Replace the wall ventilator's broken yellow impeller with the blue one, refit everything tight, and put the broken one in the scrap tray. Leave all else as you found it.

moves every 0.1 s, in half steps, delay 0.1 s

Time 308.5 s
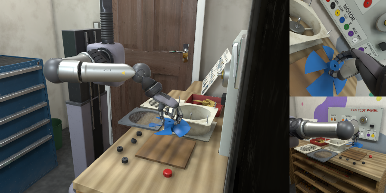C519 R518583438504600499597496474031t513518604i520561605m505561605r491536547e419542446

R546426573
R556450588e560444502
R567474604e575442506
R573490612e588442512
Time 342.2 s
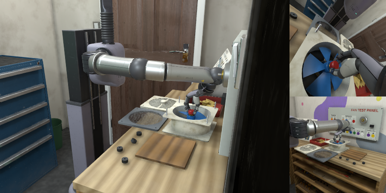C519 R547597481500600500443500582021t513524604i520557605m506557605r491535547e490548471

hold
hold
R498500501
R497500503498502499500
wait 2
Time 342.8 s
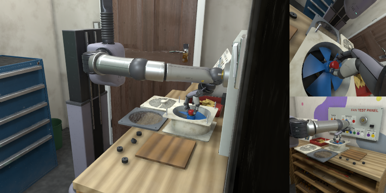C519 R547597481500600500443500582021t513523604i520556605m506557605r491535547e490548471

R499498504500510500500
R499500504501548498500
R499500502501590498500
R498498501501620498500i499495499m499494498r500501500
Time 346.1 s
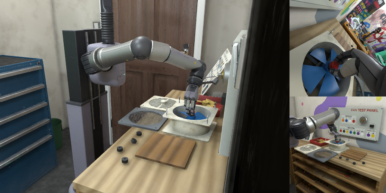C519 R547597481500600500455500411023t512522604i520557605m505557605r491536547e490527478

R500500500500390500500t499497500i500504500m500504500
R498498501500374500500t499497500m500504500e436470441
R498496501500370500500t499497500m500502500
R497498503500370500500e419488432
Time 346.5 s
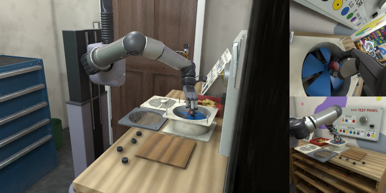C519 R547597481500600500520500402030t512519604i520561605m505562605r491536547e480522468

R499498504500370500500t500498500r500499503
R499498504500370500500i500501500r500498505
R499498504500372500500t501499500r500498506e420518445
R499498504500378500500r500499505
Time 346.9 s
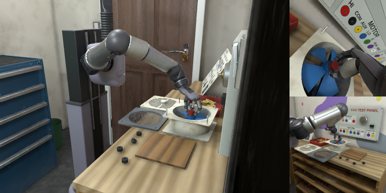C519 R546597481499600500585500447033t512517604i520562605m505562605r491535551e465522457

R499498502500388500500
R502498501501402498500m500501500r500500502e471508484
R502496501501412498500
R502496501499416498500
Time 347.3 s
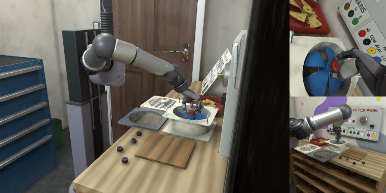C519 R546597481499600500599501511033t513517604i520562605m505562605r491534555e459525453

R502498501499414498500
R500500500500404500500
R499500502500394500500
R499498504500382500500
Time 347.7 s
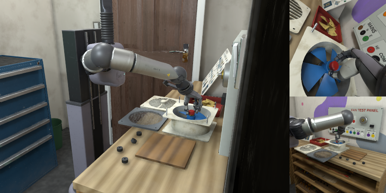C519 R546597481499600499579501561034t513517604i520562605m505563605r491534555e461537450

R500498506502374499500e575552529
R500498506502368499500
R499500504502368501500
R499498502500368500500
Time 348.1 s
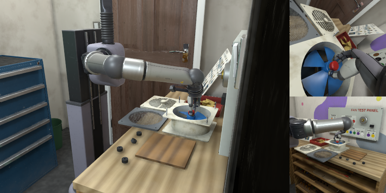C519 R547597481500600500514500599034t513517604i520562605m505563605r491534555e476544458

R499498504500370500500
R499496504500402500500
R497496503498446501500
hold
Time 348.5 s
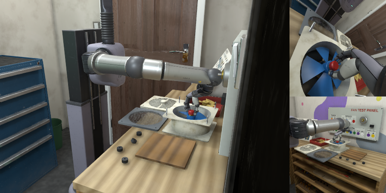C519 R547597482500600501446499584034t513517604i520562605m505563605r491534555e490546471

hold
hold
Rt500501500i500499500m500499500
R499500502500502500500t500505500i500496500m500496500
hold
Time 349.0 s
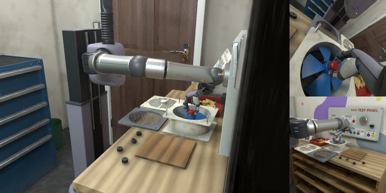C519 R546597481500600500443500582033t513517604i520562605m505563605r491534555e490546471

R500500500500510500500i500496500m500496500
R499498502500548500500t500499500i500496500m500496500e463500461
R499498502499592498500t500498500i500496500m500496500
R498498501501622498500i500501500m500496500
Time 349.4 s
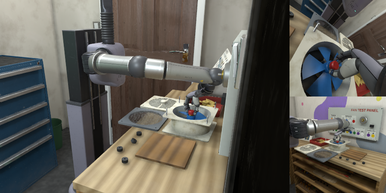C519 R547598481500600499458500591025t512519604i520557605m505557605r491534555e485545465

R498496501501632498500t501505499i499499499m500499499e391482416
R498496501502634499500t501511498i499496499m500497499r500500498
R499496502502632499500t501515497i499493499m500495498
R499496502502626499500r500500498e417462464
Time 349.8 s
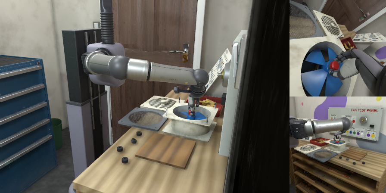C519 R546598481500600499536501593023t512522604i520557605m505557605r491534554e466541452

R499496504501618498500t502513497i499492498m500493498r500500498
R499496504501606498500r500500498
R500496506503596497500r500500498
R501496504502588499500r500500498
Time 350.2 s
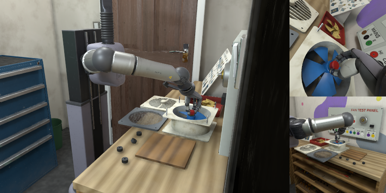C519 R546598481499600498588501547021t512522604i520556605m505556605r491534552e458530451

R499496504502582499500e520406549
R499498504500582500500r500500498
R499496504500588500500
R499496502500598500500
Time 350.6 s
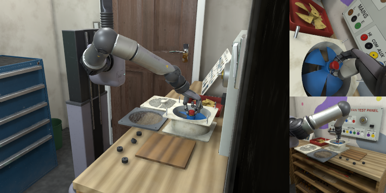C519 R546598481499600500600501498021t511522604i520556605m505556605r491534550e463516460

R501496502499610498500t504513496m500493497r500501498
R501496502499622498500
R501496502499630498500
R501496502498634499500e581506568
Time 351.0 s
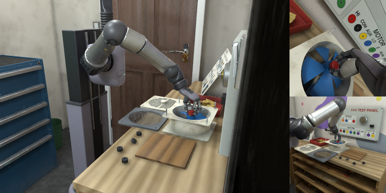C519 R546598481500600500576500435021t512522604i520556605m505556605r491535548e473512469

R501496502498634499500
R501496502500634500500
R501496502500634500500e569540557
R501496504500634500500
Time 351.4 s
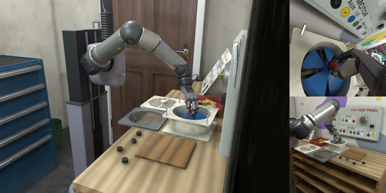C519 R546598481500600500504500400021t512521604i520556605m505555605r491535547e487517480

R499496504500602500500
R498496506500556500500
R499496504
hold
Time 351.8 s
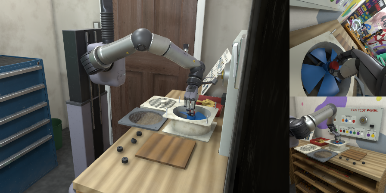C519 R546598481500600499451500413021t512522604i520556605m505555605r491535547e492522485

R499496504500502500500
hold
hold
R499496502500490500500t503512497m500495498r500501499e496500493
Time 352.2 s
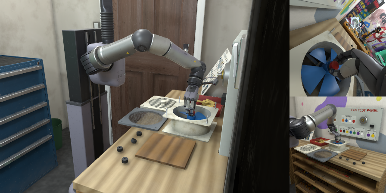C519 R546598481500600500450500413021t512522604i520556605m505556605r491535547e492522485

R499496502500474500500t501505499i500497499m500498499e489494487
R499496502500438500500t500499500i500501500m500501500r500499500
R499496502500404500500t499498500i500502500m500502500r500499501
R499496502500380500500t499497500i500503500m500503500e444456455
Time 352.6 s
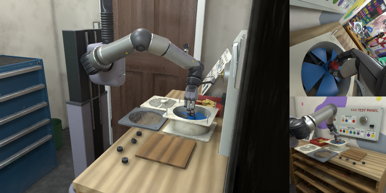C519 R547598481500600500472500404024t513521604i520557605m505557605r491535547e488518482

R497498503500370500500t499496500i500504500m500504500
R497500503500368500500e427476434
R497500503500368500500i500503500m500503500r500500502
R499498504499370502500r500499505e420504428
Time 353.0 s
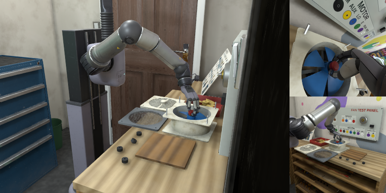C519 R547598481500600500549500413031t512517604i520561605m505561605r491535548e476513471

R499498504500372500500t500499500
R499498502500382500500m500501500r500499505
R498500501500394500500
R499498504500406500500r500500503e475498487
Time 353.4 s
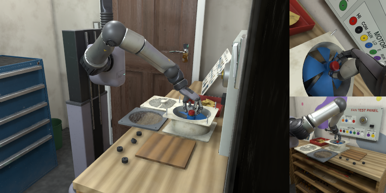C519 R546598481499600500596501472034t512516604i520562605m505562605r491534553e464515461

R501498502501418498500
R504496501499424498500
R502498501499424498500
R500498500500418500500
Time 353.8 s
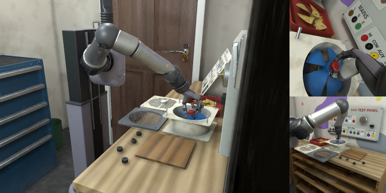C519 R546598481500600500597500522034t512516604i520563605m505563605r491534555e460522455

R500498500500408500500
R499498502500394500500
R499498502500382500500
R499498504501374498500
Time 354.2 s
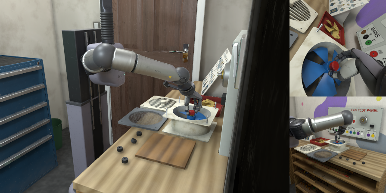C519 R546598481499600499569501572034t512516604i520563605m505563605r491534555e463537452

R501498504502370499500
R499498504502368499500e602540559
R499498504500366500500
R498500501500368500500
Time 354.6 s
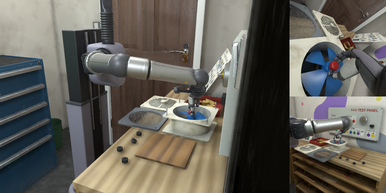C519 R547597481500600500496500600034t512516604i520563605m505563605r491534555e480544461

R497498503499396502500
R497496503498440501500
R498496501
hold
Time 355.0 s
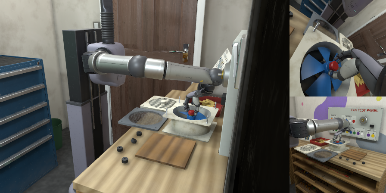C519 R547598482500600501443499582034t512516604i520563605m505563605r491534555e490545471

hold
Ri500499500
R499500502500502500500t500504500i500495500m500495500
hold
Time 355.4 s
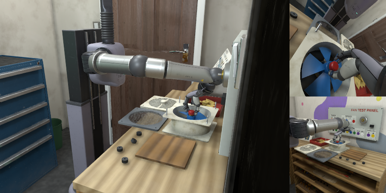C519 R546597481500600500443500582032t512517604i520561605m505562605r491534555e490545471

R499500502500504500500i500495500
R499498502500510500500t500501500i500495500m500495500
R499498502498546499500t500499500i499500500m500500501
R499498502498584499500t501504499i499499499m500499499r500500499
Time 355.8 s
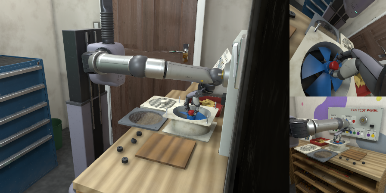C519 R547598481500600500451500587025t512519604i520556605m505556605r491534555e489545469

R498498501501612498500t501510498i499497499m500497498r500500497e411490415
R498496501501620498500t501515497i499493499m500494498
R498496501502622499500
R499496504502624499500t502512497i499493498m500494498r500500498
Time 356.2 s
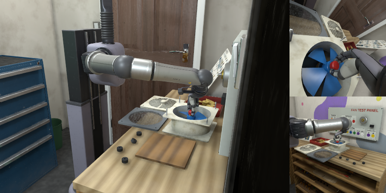C519 R547598481500600499520501598021t512522604i520556605m505556605r491534553e472542455

R499496504501624498500i499492498m500493498r500500498
R499496504501620498500r500500498
R499496504502610499500t503512497r500500498e457432498
R499496504502600499500
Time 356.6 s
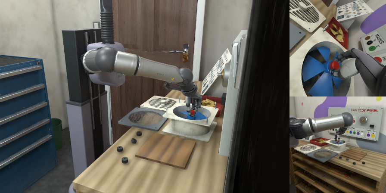C519 R546598481499600499581501559021t511522604i520556605m506556605r491534550e460532451

R499496504501588498500r500501498e503402540
R500498506501580498500
R498498506500572500500e545378598
R499496504500566500500t504513497r500501498
